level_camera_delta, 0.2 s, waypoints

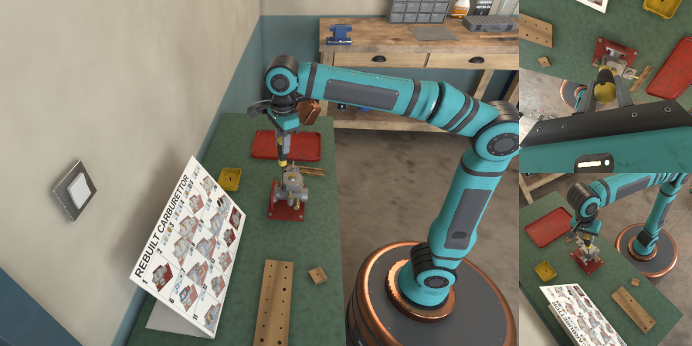R 45 583 775, 1 100 0, -40 0 92, 31. Camera 871, -3 66 75, 100 4 0

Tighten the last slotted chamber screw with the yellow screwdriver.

R499499501500435500491
